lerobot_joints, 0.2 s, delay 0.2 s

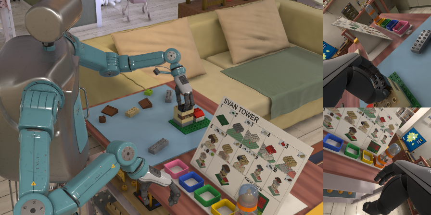R joints -3 60 -1 138 37 -78 42, 385 -321 947, 0 0 -100, 100 0 0, 57, tips 15 10 124, 21 83 125, 4 83 125. L joints 44 40 -24 78 75 -78 -51, 539 304 912, 1 0 -100, -50 87 0, 30, tips 15 -23 124, 21 -67 125, 4 -68 125. Torso joints 338. Base. Camera 308 -1316 1852, 7 86 -50, 100 -8 1
{"right_j1.pos": -2.5, "right_j2.pos": 59.8, "right_j3.pos": -1.1, "right_j4.pos": 138.4, "right_j5.pos": 37.3, "right_j6.pos": -77.5, "right_j7.pos": 41.8, "right_grip.pos": 60, "right_thumb_x.pos": 15.2, "right_thumb_y.pos": 10.5, "right_thumb_z.pos": 124.1, "right_index_x.pos": 21.2, "right_index_y.pos": 82.8, "right_index_z.pos": 125.2, "right_middle_x.pos": 3.7, "right_middle_y.pos": 82.8, "right_middle_z.pos": 124.8, "left_j1.pos": 43.6, "left_j2.pos": 40.2, "left_j3.pos": -23.5, "left_j4.pos": 77.8, "left_j5.pos": 75.0, "left_j6.pos": -78.4, "left_j7.pos": -50.6, "left_grip.pos": 31, "left_thumb_x.pos": 15.1, "left_thumb_y.pos": -23.0, "left_thumb_z.pos": 124.3, "left_index_x.pos": 21.1, "left_index_y.pos": -67.3, "left_index_z.pos": 125.3, "left_middle_x.pos": 4.4, "left_middle_y.pos": -67.7, "left_middle_z.pos": 125.0, "t1.pos": 337.6, "forward.pos": 0.0, "left.pos": 0.0, "turn_left.pos": 0.0}

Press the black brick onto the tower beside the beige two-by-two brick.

{"right_j1.pos": -2.5, "right_j2.pos": 59.8, "right_j3.pos": -1.1, "right_j4.pos": 138.3, "right_j5.pos": 37.3, "right_j6.pos": -77.5, "right_j7.pos": 41.8, "right_grip.pos": 60, "right_thumb_x.pos": 15.4, "right_thumb_y.pos": 10.0, "right_thumb_z.pos": 124.1, "right_index_x.pos": 21.1, "right_index_y.pos": 82.9, "right_index_z.pos": 125.2, "right_middle_x.pos": 3.7, "right_middle_y.pos": 83.0, "right_middle_z.pos": 124.8, "left_j1.pos": 43.7, "left_j2.pos": 40.3, "left_j3.pos": -23.5, "left_j4.pos": 78.0, "left_j5.pos": 75.0, "left_j6.pos": -78.7, "left_j7.pos": -50.3, "left_grip.pos": 51, "left_thumb_x.pos": 15.0, "left_thumb_y.pos": -11.4, "left_thumb_z.pos": 124.3, "left_index_x.pos": 20.9, "left_index_y.pos": -80.6, "left_index_z.pos": 125.3, "left_middle_x.pos": 4.4, "left_middle_y.pos": -80.1, "left_middle_z.pos": 125.0, "t1.pos": 337.6, "forward.pos": -0.1, "left.pos": 0.2, "turn_left.pos": 0.0}
